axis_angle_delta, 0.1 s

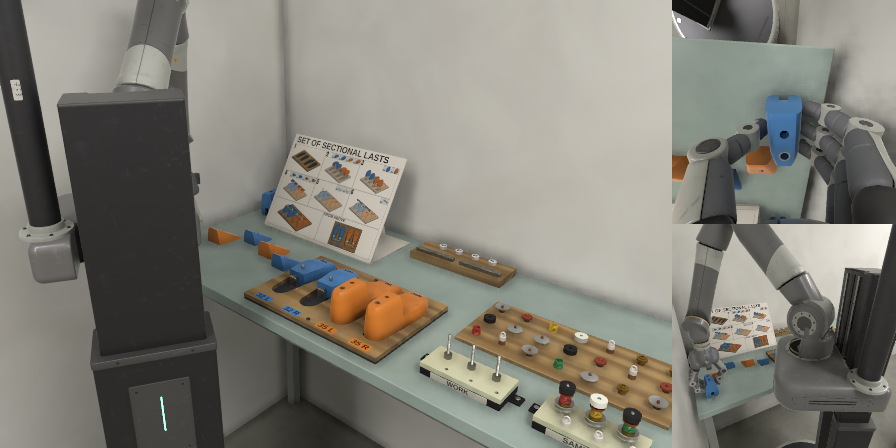R 461 -103 55, 0 0 -100, 86 51 0, 40, tips 0 -32 175, 30 32 178, 0 31 178, -30 29 177. Base. Camera -1132 -25 709, 88 -29 -38, -32 -95 1

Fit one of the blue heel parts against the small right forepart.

position: 0.0 0.0 0.3; rotation: -0.99 0.02 0.12 0.1; gripper: 2.5; thumb: 0.0 1.2 -0.3; index: 0.0 -0.8 -0.1; middle: 0.0 -0.6 -0.1; ring: 0.0 -0.5 -0.1
